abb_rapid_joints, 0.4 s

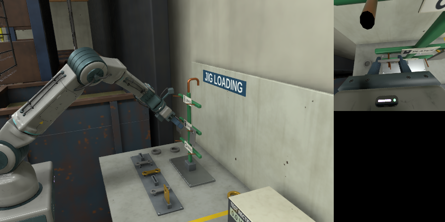R joints 15 45 47 94 92 -39 -98, 732 151 210, 66 -3 -75, -4 -100 1, 48. Torso joints 586. Base. Camera 274 -911 639, 34 89 -30, 93 -37 -5
MoveAbsJ [14.8,45.2,47.4,93.7,91.6,-39.4,-98.0], vmax, fine, tool0;
g_MoveTo 47.7;
Set_torso [586.2];
Set_base [0.0,0.0,0.0];

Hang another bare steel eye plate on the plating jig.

MoveAbsJ [14.4,46.0,47.1,92.8,91.4,-39.3,-98.3], vmax, fine, tool0;
g_MoveTo 36.4;
